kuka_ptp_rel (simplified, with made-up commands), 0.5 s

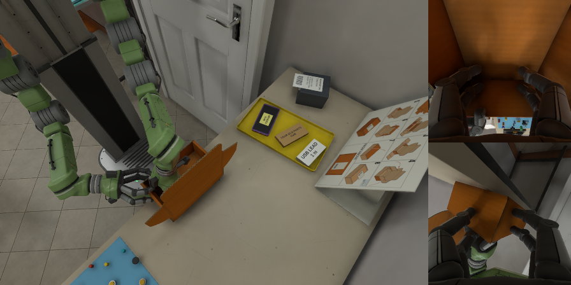R joints 18 -22 25 94 93 -83 -166, 514 -110 846, 64 71 -28, -76 52 -39, 62, tips 22 -49 145, 18 29 145, -18 27 145, -18 -37 146. L joints -24 27 33 43 56 -120 -115, 573 -95 829, -1 -27 -96, 100 -5 0, 64, tips 19 40 147, 18 -40 146, -18 -38 147, -18 43 147. Torso joints 649. Base. Camera 872 -138 1578, -36 34 -87, 74 68 -4

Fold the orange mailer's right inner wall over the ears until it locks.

R: PTP_REL {A1 0.81, A2 -0.35, A3 0.68, A4 0.83, A5 0.37, A6 -1.43, A7 1.31}
R: GRIP(51.6)
R: SET_thumb({thumb_x -0.2, thumb_y -4.8, thumb_z 1.0})
R: SET_index({index_x 0.0, index_y 6.8, index_z 0.9})
R: SET_middle({middle_x 0.0, middle_y 5.7, middle_z 0.6})
R: SET_ring({ring_x 0.0, ring_y -4.9, ring_z 0.5})
L: PTP_REL {A1 2.33, A2 -3.56, A3 5.83, A4 1.55, A5 4.22, A6 -6.50, A7 2.60}
L: GRIP(63.9)
L: SET_middle({middle_x 0.0, middle_y -2.0, middle_z -0.2})
L: SET_ring({ring_x 0.0, ring_y -1.5, ring_z -1.0})
SET_base({forward 0.0, left -0.1, turn_left -0.06})
